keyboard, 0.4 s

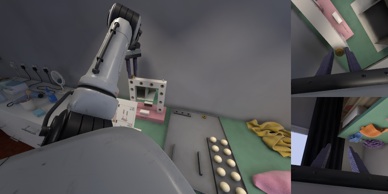R 545 333 -177, 87 50 -2, 2 0 100, 56. L -90 256 668, 0 100 0, -73 0 -69, 37. Base. Head 65 33. Camera 567, 0 55 84, 100 0 0

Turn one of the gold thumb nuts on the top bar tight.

L> f1 s1 q34
